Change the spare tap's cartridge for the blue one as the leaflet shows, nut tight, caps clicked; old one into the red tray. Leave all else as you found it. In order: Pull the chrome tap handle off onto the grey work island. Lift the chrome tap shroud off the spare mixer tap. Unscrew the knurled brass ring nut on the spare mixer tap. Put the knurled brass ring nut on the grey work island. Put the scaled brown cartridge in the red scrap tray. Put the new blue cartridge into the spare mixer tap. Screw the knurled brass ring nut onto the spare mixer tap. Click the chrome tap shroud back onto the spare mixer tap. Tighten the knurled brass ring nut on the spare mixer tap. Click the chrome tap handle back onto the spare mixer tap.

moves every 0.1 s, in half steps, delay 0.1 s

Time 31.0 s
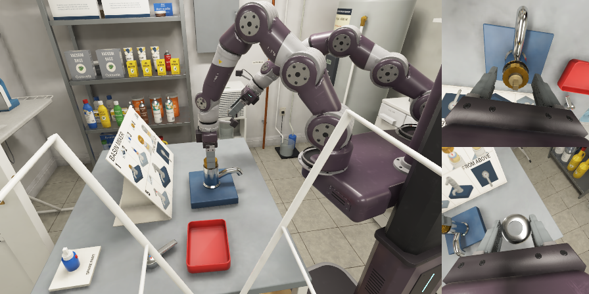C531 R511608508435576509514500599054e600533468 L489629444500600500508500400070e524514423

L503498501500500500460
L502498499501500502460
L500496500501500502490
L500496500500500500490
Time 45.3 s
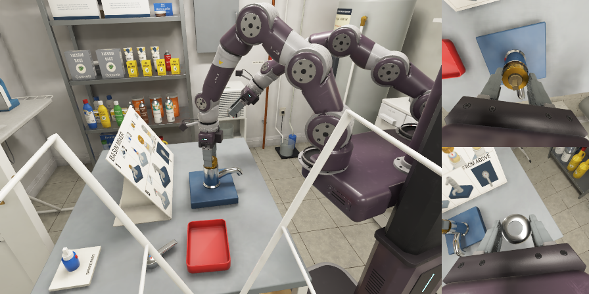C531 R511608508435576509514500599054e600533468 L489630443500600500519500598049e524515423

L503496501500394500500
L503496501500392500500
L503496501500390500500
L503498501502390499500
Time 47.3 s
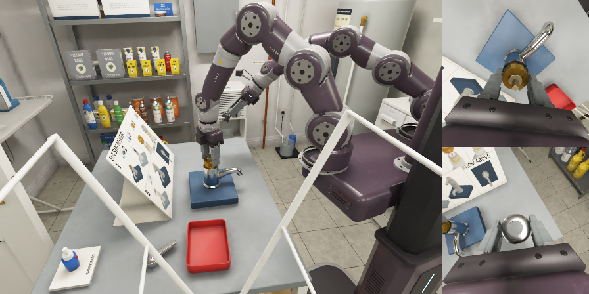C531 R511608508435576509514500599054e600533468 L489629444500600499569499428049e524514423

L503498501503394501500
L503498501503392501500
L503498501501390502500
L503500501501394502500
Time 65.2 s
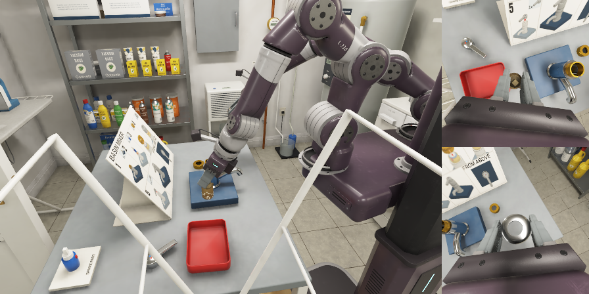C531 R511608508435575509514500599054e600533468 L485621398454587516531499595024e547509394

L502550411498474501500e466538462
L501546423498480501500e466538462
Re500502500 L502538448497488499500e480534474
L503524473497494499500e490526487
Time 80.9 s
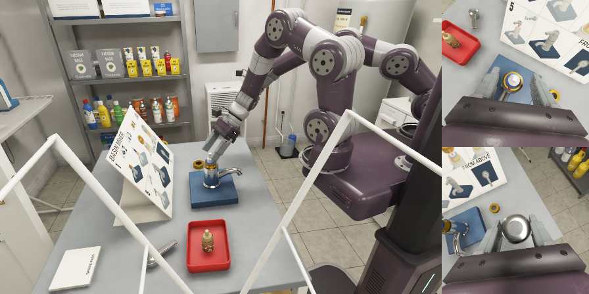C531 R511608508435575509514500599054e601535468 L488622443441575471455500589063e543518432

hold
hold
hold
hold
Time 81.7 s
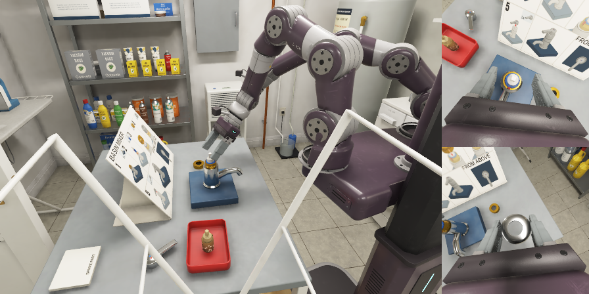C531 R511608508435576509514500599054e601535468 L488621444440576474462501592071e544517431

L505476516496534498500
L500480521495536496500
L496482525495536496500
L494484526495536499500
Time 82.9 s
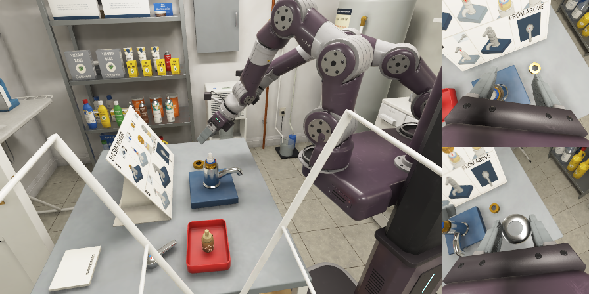C531 R511608508435575509514500599054e601535468 L483615462440579516542513590071e546512423

L488508535496536500500
L488508535496536500500
L486512536496536500500
L486518536496536500500
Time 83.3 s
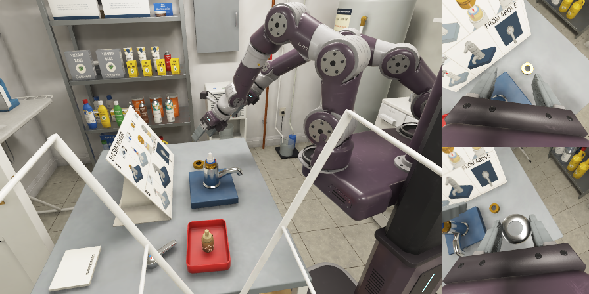C531 R511608508435575509514500599054e601535468 L480617470447580529565517574071e542515423

L484522537496534500500
L484528540495530499500
L483534538492526493500
L484538532485516486500
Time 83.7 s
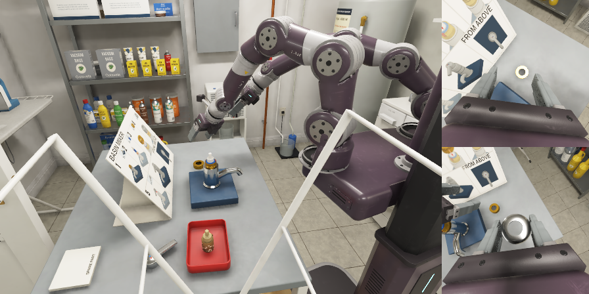C531 R511608508435575509514500599054e601535468 L476624478456582537581519555071e537523425

L489542525480506477500
L493550520475502473500e433514564
L496558516470502469500e451552551
Re497496502 L491562505463500468500e456572544
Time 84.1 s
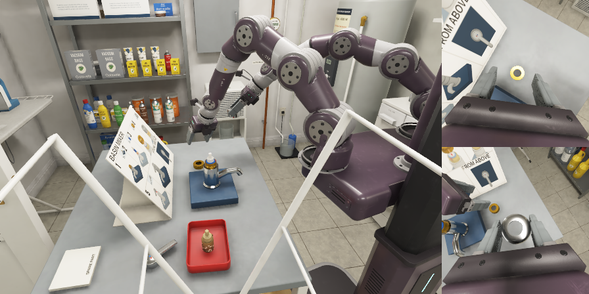C531 R511609508435576509514500599054e601535467 L475632485472591530587511548071e524522437

L491552501471500473500e465572534
R503498498 L500546504478502474500e471572530
L504542500480502477500e477570525
L506530499484502484500e483558519
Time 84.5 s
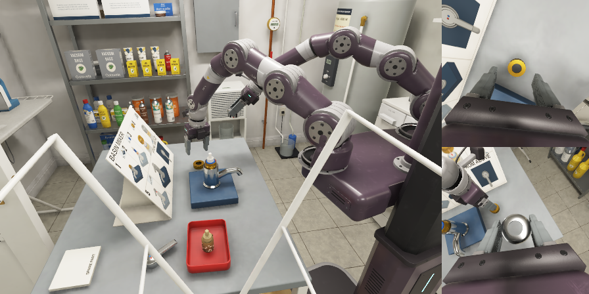C531 R511608508435575509514500599054e601534468 L473645485493600506589503545071e516538445

L504518500490502490500e490540510
L503508498e496520505
Le497508502
hold
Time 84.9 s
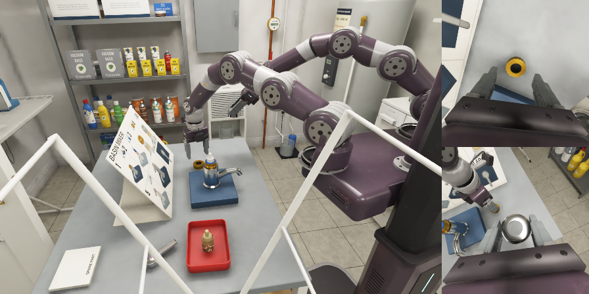C531 R511608508435576509514500599054e601534468 L473649485500600500590500544071e513546448

hold
L504508500
L504520500
L504534500
L504544500
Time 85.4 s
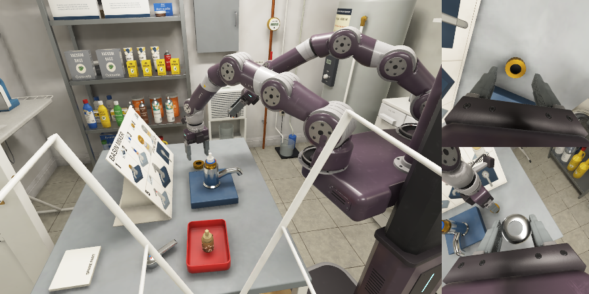C531 R511608508435575509514500599054e601534468 L474651485500600500590500544071e513548448

L503540498
L502528499
L502518499
L502510499
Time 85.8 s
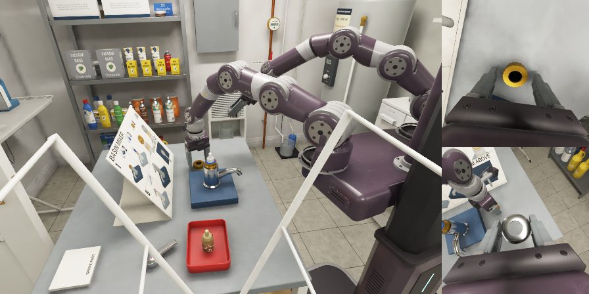C531 R511608508435576509514500599054e601534468 L474660485500600500590500544071e512555449

L503504498
hold
hold
L502496499500500500460
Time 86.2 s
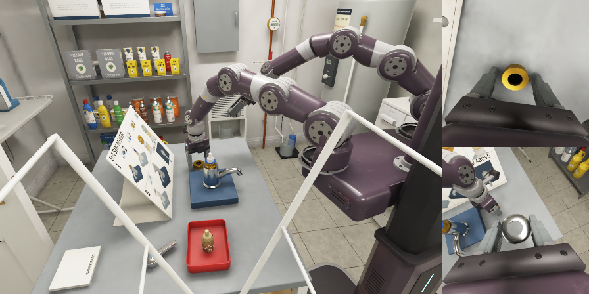C531 R511608508435576509514500599054e601534468 L474662485500600500590500544071e511556450

L502496499500500500460
L502498499500500500460
L502498499500500500490
L502498499500500500490
L502498499501500502490
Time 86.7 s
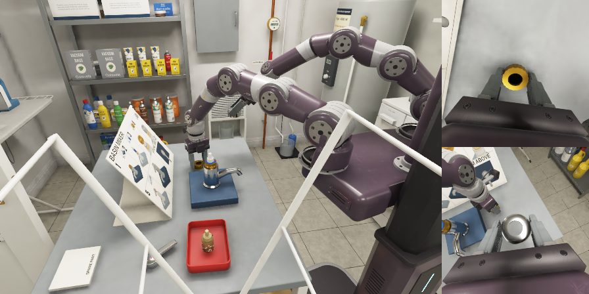C531 R511608508435575509514500599054e601534468 L474661485500600500590500544049e511556450

hold
L502498499500500500500
hold
hold
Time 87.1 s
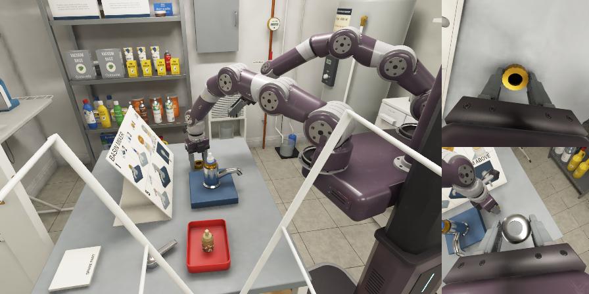C531 R511608508435576509514500599054e601534468 L474661485500600500590500544049e511556450

hold
L503486498
L504470495
L510448485500496500500
L513430471500494500500
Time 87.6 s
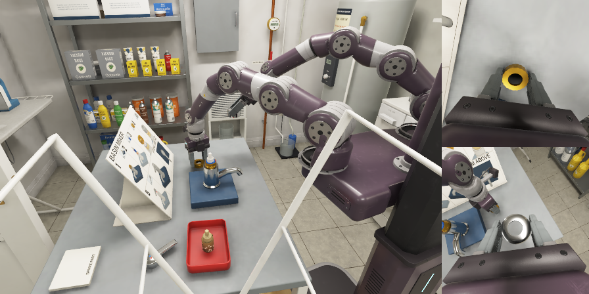C531 R511608508435576509514500599054e601534468 L474659485500600500590500544049e512553449

L519418457500490500500
L523416447499486498500
L522416443499484498500
L524418442499484498500
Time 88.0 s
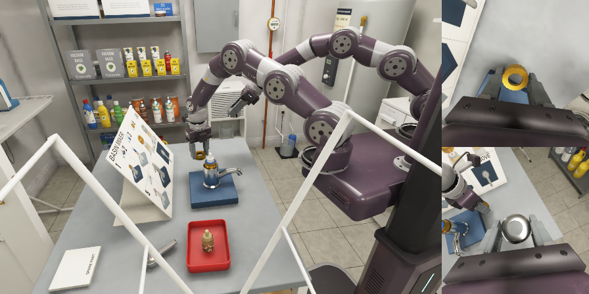C531 R511608508435576509514500599054e601534468 L477643476499600501586500551049e515536443

L525418439499482498500
L527420438499480498500
L528422433497480499500
L530426432496484498500
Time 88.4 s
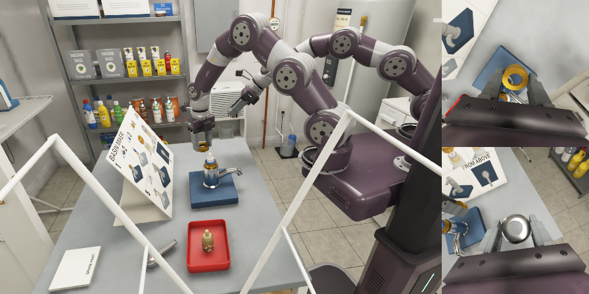C531 R511608508435576509514500599054e601534468 L481625464499600501578500562049e522518432

L529434430499486498500
L528450433499488498500
L523480445497490499500
L516508460497494499500
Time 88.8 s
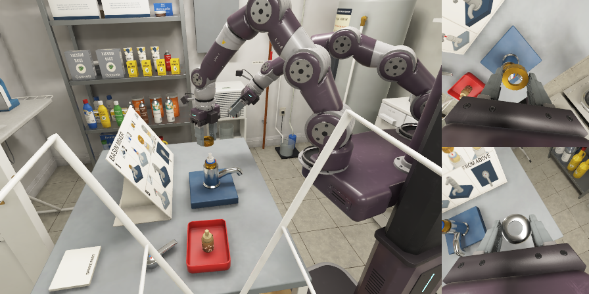C531 R511608508435576509514500599054e601534468 L487612449499600501571500570049e531507421

L510530478
L504540491500498500500
L503536498
L503524498
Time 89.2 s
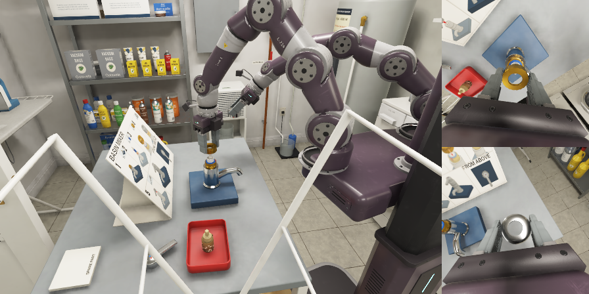C531 R511608508435576509514500599054e601534468 L489617444500600500569500572049e529508420

L503510498500500500500
hold
hold
L503506498
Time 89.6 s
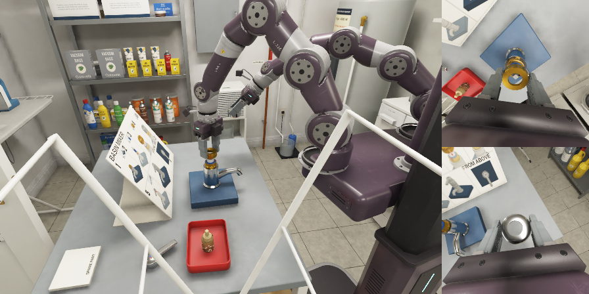C531 R511608508435575509514500599054e601534468 L489621443500600500569500572049e528509421

L504516500
L504520500
L502520499
L502516499
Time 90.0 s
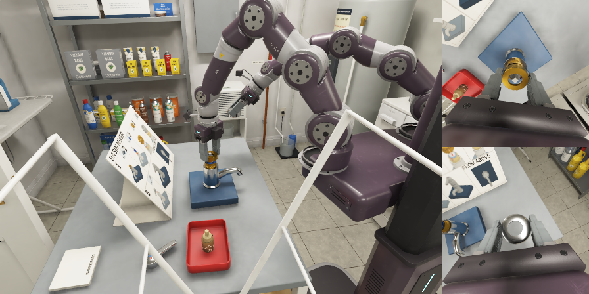C531 R511608508435576509514500599054e601534468 L489625444500600500569500572049e526511422

L502510499
L503510498
L503510498
L502508499
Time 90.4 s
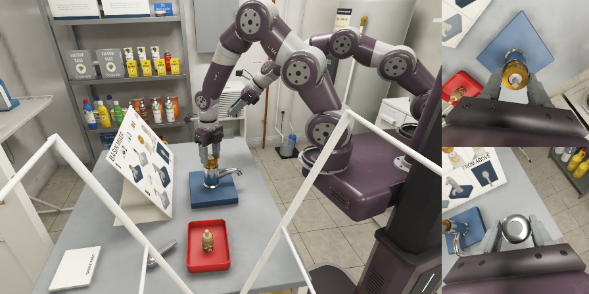C531 R511608508435575509514500599054e601534468 L489628443500600500569500572049e524513423

L503504498
L503502498
hold
hold
L503502498500546500500
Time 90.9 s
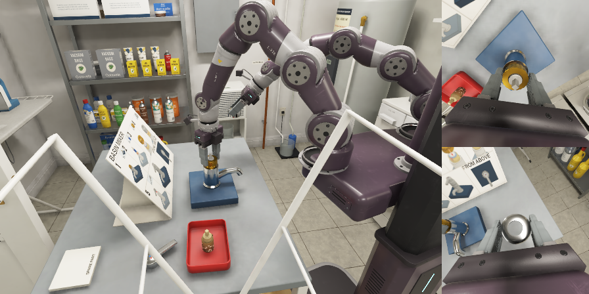C531 R511608508435575509514500599054e601534468 L489629444500600500569500572049e523514423

L503502498500592500500
L503502498500608500500
L503502498500610500500
L503502498498610501500
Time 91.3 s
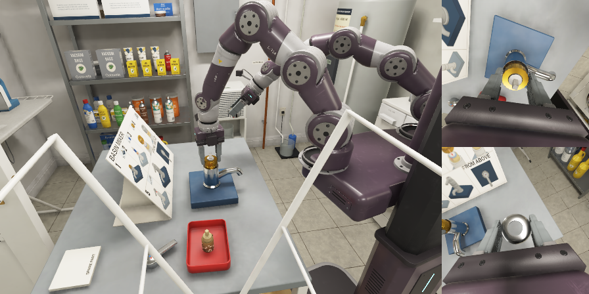C531 R511608508435575509514500599054e601534468 L489629444500600500599500516049e523514423

L503502498498608501500
L502502499498610501500
L502502499498610501500
L502502499501610502500
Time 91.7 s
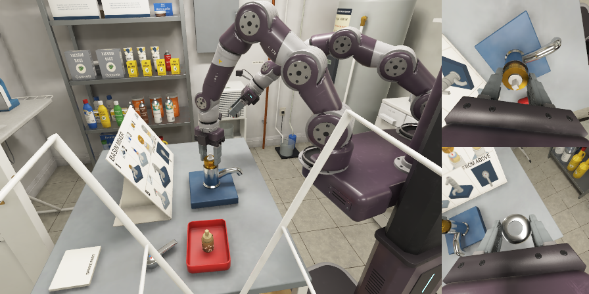C531 R511608508435575509514500599054e601534468 L489629444500600500578500438049e523514423

L502502499501608502500
L502502499501610502500
L502502499501610502500
L502502499501610502500
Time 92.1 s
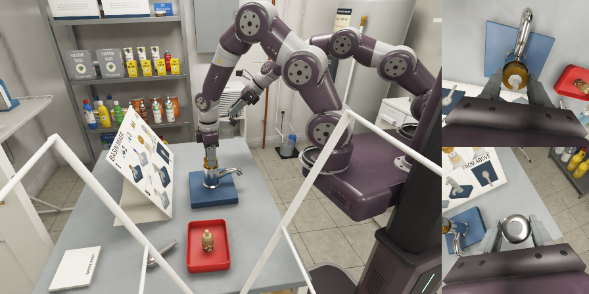C531 R511608508435575509514500599054e601534468 L489629443500600500507500400049e524514423

L502502499499608503500
L502502499499608503500
L502502499500610500500
L502502499498610501500
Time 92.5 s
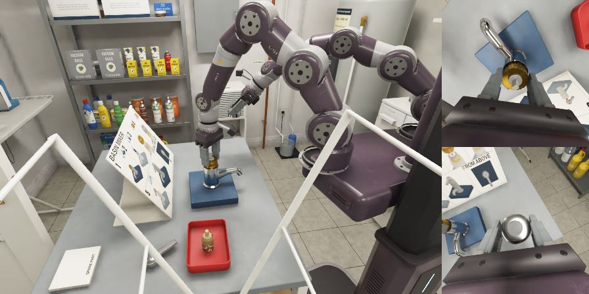C531 R511608508435575509514500599054e601534468 L489629443500600500431500427049e524514423

L503502501498610501500
L503502501498608501500
L503502501498608501500
L503500501499608503500
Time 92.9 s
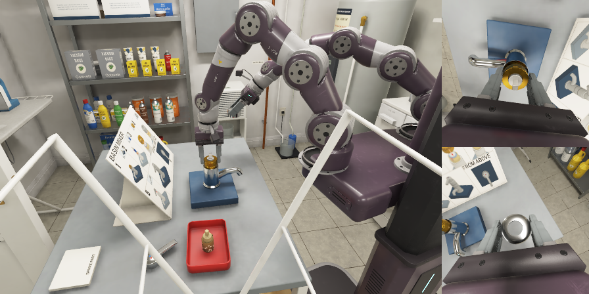C531 R511608508435576509514500599054e601534468 L489629443501600500400501502049e524514423

L503500501499610503500
L503500501499610503500
L503500501501612502500
L503500501501610502500
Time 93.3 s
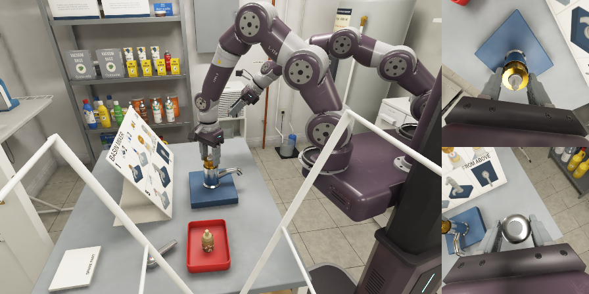C531 R511608508435575509514500599054e601534468 L489629443501600500434501575049e524514423

L503500501501610502500
L504500500501610502500
L504500500501602502500
L504500500501564502500
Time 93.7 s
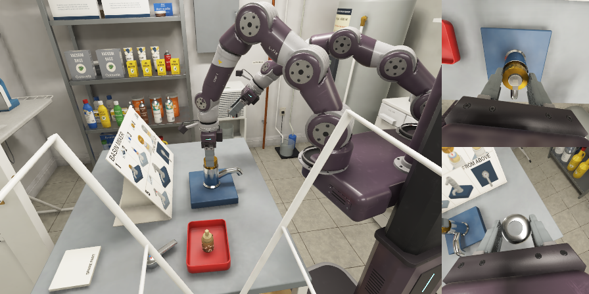C531 R511608508435576509514500599054e601534468 L489629443500600500510500599049e524514423

hold
hold
hold
L504500500500502500513
hold
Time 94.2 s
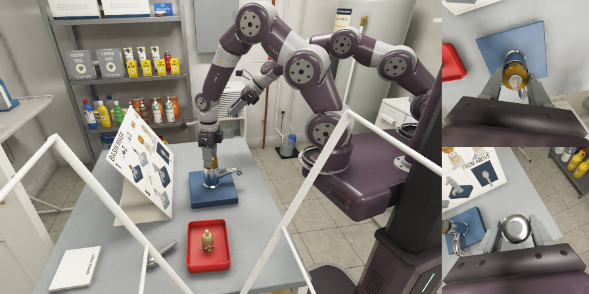C531 R511608508435576509514500599054e601534468 L489630443500600500528500596049e524514423

hold
L502498499
L502498499502474499500
L502498499502432499500
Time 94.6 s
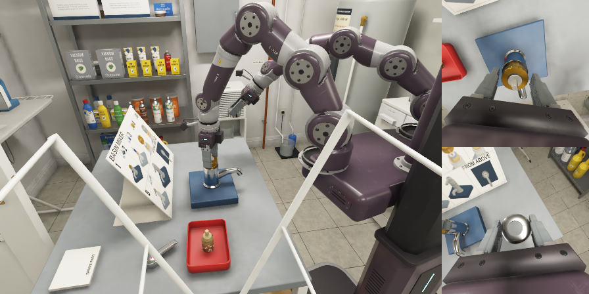C531 R511608508435576509514500599054e601534468 L489630444500600500529500596062e524514423

L502498499500404500500
L502496499500392500500
L503496498500392500500
L503498498500392500500
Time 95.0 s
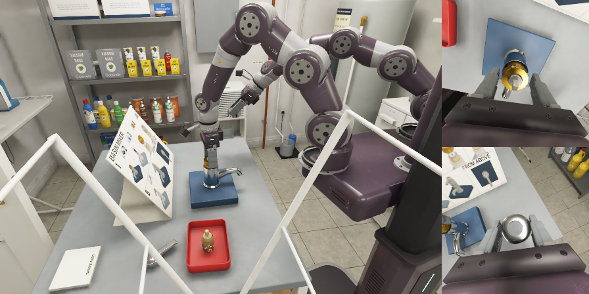C531 R511608508435576509514500599054e601534468 L489630444500600500465500594062e524514423

L502498499500392500500
L502498499500392500500
L502498499500394500500
L503498501500394500500
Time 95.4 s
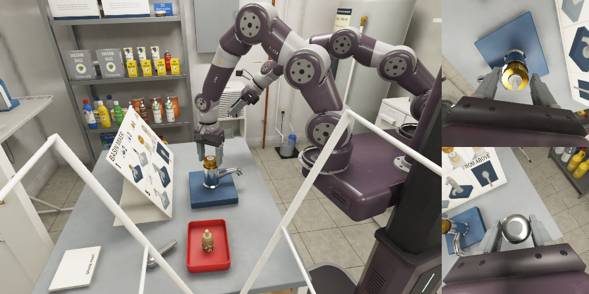C531 R511608508435576509514500599054e601534468 L489630443500600500407500538062e524515423

L504498500500394500500
L503498498500394500500
L502498499502392499500
Re498504501 L502498499503392501500e492496502
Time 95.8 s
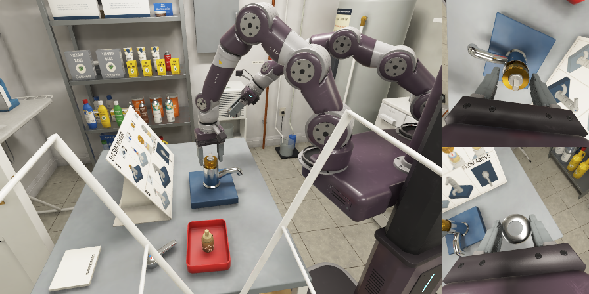C531 R511608508435576509514500599054e601534468 L489630444500600500409500459062e524515423

L503498498500394500500
L503498498500392500500
L503498498500394500500
L502496499500392500500
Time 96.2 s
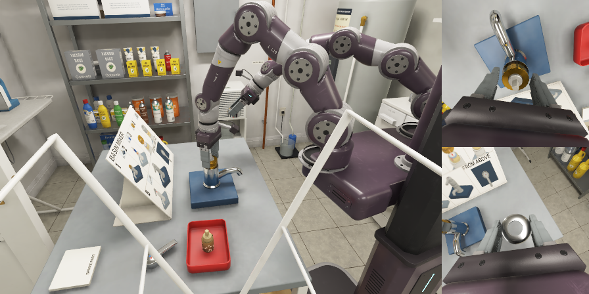C531 R511608508435575509514500599054e601534468 L489630443500600500468500405062e523514423

L502498499502394499500
L502498499503394501500
L502498499501392502500
L504498500500394500500
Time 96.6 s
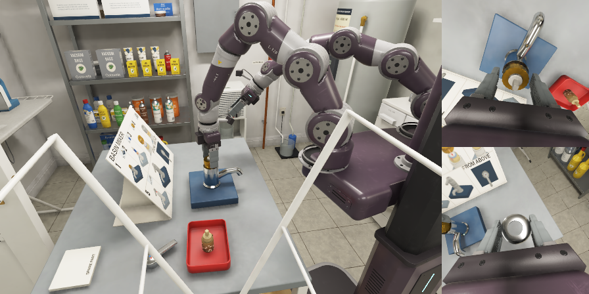C531 R511608508435576509514500599054e601534468 L489630443500600500548500412062e523514423

L504498500500418500500
L502498499500460500500
hold
hold
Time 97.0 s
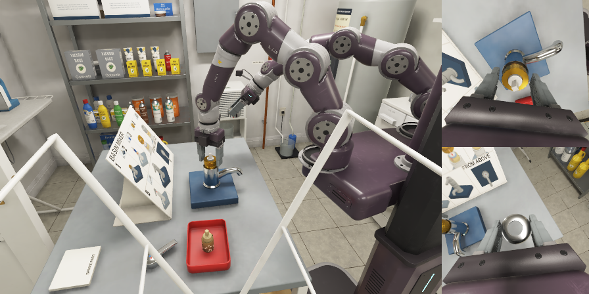C531 R511608508435576509514500599054e601534468 L489630444500600500588500453062e523514423

L503496498500500500460
L503496498500500500460
L502498499501500502460
L502498499501500502490
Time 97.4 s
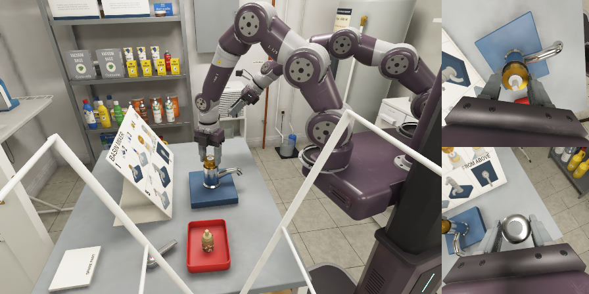C531 R511608508435576509514500599054e601534468 L489630443500600500589500454049e523514423

L502498499500526500490
L502498499500570500490
L502498499500598500500
L502496499500604500500
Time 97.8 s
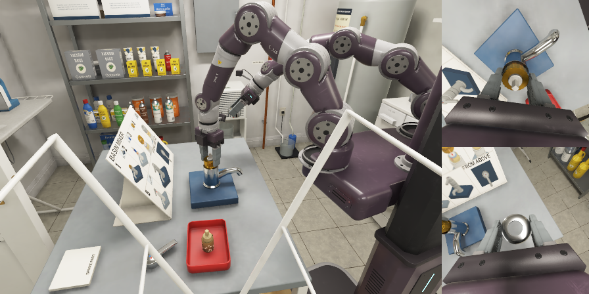C531 R511608508435575509514500599054e601534468 L489630443500600500567500426049e523514423

L502496499500606500500
L502496499500608500500
L502496499500606500500
L502496499501606502500
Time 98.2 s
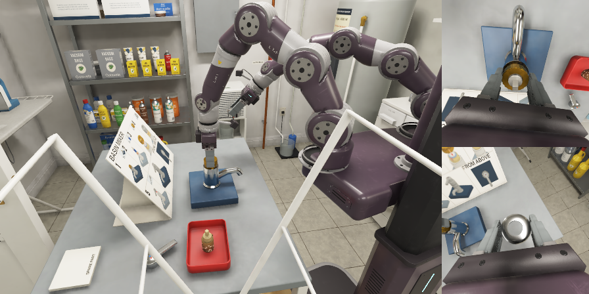C531 R511608508435576509514500599054e601534468 L489630443501600500492500400049e523514423

L502496499499608503500
L502496499498608501500
L502496499498608501500
L502496499498608501500
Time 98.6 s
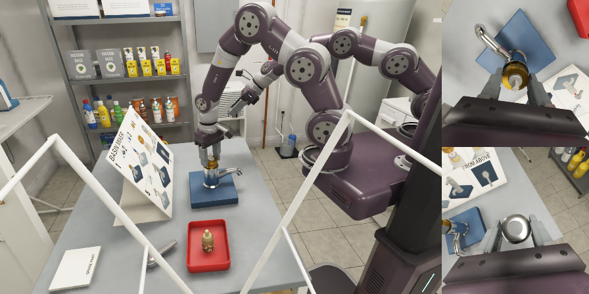C531 R511608508435576509514500599054e601534468 L489630443501600500422501438049e523514423

L502496499499608503500
L502496499501608502500
L502496499499608503500
L502496499499608503500
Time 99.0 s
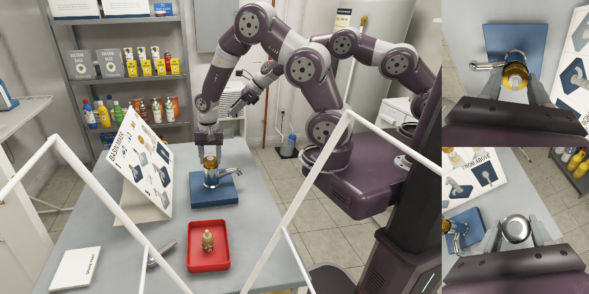C531 R511608508435576509514500599054e601534468 L489630443501600500401501516049e523514423

L502496499501606502500
L503496501501606502500
L503496501501608502500
L502496499501608502500
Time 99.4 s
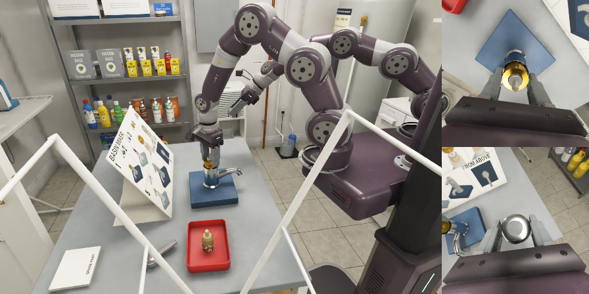C531 R511608508435576509514500599054e601534468 L489630443501600500444501583049e523515423

L502496499501606502500
L502496499501606502500
L502496499501584502500
L502496499501540502500
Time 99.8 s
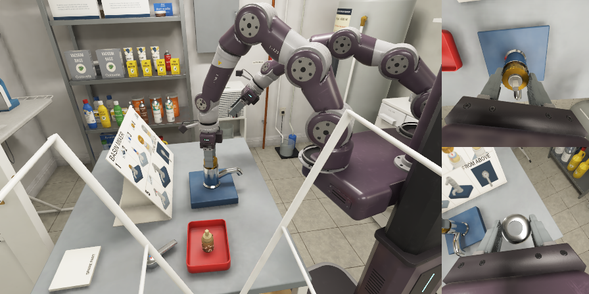C531 R511608508435576509514500599054e601534468 L489630443501600500520500598049e524515423

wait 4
L502494499
hold
hold
L502494499500500500513
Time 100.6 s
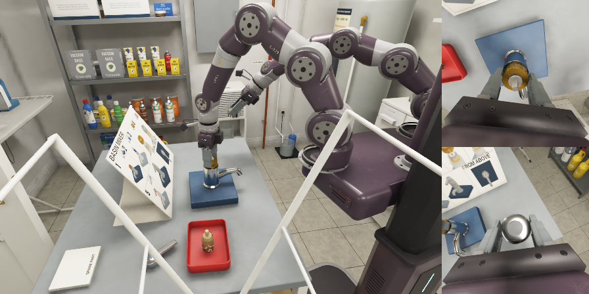C531 R511608508435576509514500599054e601534468 L489630443500600500530500595049e524515423

hold
hold
hold
L503498498500476500500
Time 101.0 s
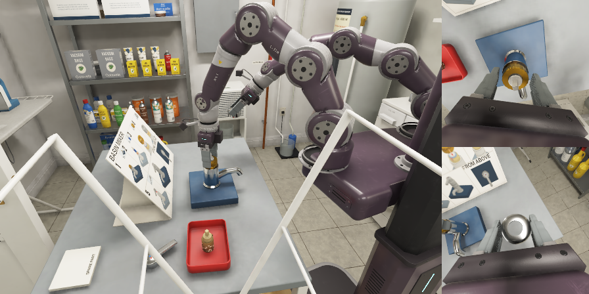C531 R511608508435575509514500599054e601534468 L489630443500600500530500595062e524514423

L503498498500432500500
L503498498501402502500
L503498498501394502500
L503496501502392499500
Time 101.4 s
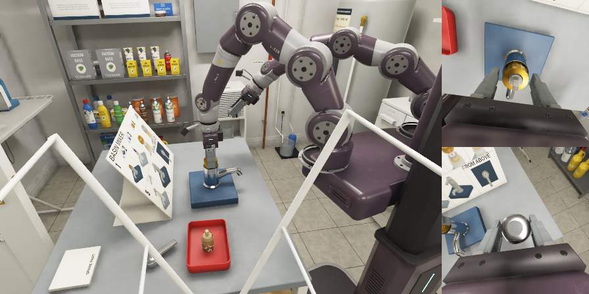C531 R511608508435576509514500599054e601534468 L489630443500600500476500597062e524514423

L503496501502394499500
L502498499500394500500
L503498498500392500500
L503498498500392500500
